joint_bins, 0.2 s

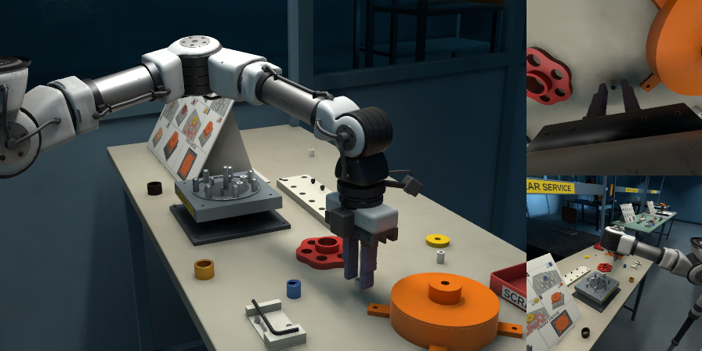R joints -22 100 99 97 -99 -80 -83, 718 -227 28, 0 0 -100, 17 -99 0, 26. Torso joints 623. Base. Camera 266 -966 490, 36 87 -33, 92 -39 -3

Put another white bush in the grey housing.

128 127 129 128 130 129 128 59 128 128 128 128
